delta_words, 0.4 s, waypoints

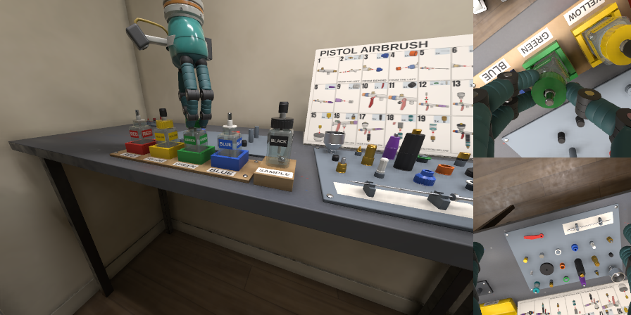R 245 -138 55, 0 100 0, -83 0 56, 126, tips 0 -75 146, 12 74 147, -12 74 147. L -83 34 308, -1 100 -1, -52 0 85, 23, tips 0 19 145, 12 -19 147, -12 -21 146. Base. Head 34 20. Camera 121, 0 35 94, 100 0 0

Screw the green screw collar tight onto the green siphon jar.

R right 0 L right 2 down 1 away 1 cw 51 close 15t500480491i500518493m500518493 B500500500
